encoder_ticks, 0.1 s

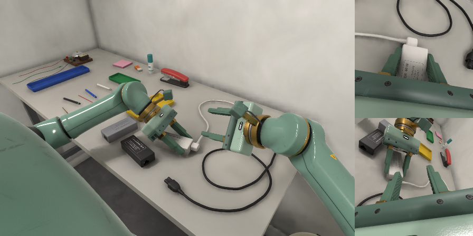R joints 57 34 -47 106 -111 51 -90, 560 -13 130, 30 89 -35, 71 4 71, 50. L joints 53 27 -38 88 -120 85 -80, 564 65 22, 6 -79 -62, -100 -6 -1, 48. Torso joints 214. Camera 122 -162 475, 71 40 -58, 48 -88 -2
2692,2438,1511,3257,784,2628,1027,50,2647,2357,1611,3044,684,3014,1141,48,214

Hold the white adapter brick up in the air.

2692,2438,1511,3259,784,2628,1028,50,2660,2362,1611,3054,688,3027,1154,38,214
